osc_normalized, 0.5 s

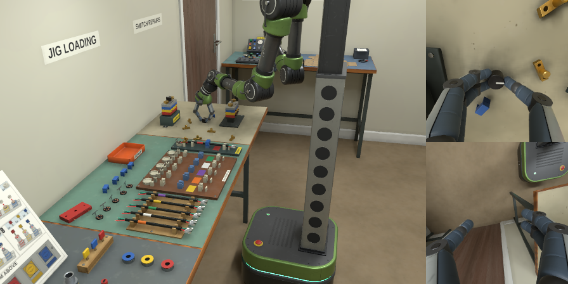R 230 -548 175, 0 0 -100, 9 100 0, 83, tips 0 -51 145, 12 50 147, -12 50 147. L 505 -72 18, 0 0 -100, 100 4 0, 18, tips 0 19 145, 12 -17 146, -12 -16 147. Base. Camera -149 1706 743, 29 -86 -41, -95 -31 -2

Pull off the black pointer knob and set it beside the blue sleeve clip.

[0.000, 0.000, 0.000, 0.000, 0.000, 0.000, -0.32, 0.000, 0.000, 0.000, 0.000, 0.000, 0.000, 0.000, 0.000, 0.000, -0.003, -0.002, -0.002, 0.000, 0.000, 0.000, 0.61, 0.000, 0.096, 0.026, 0.000, -0.094, 0.025, 0.000, -0.091, 0.025, 0.000, 0.000, 0.000]
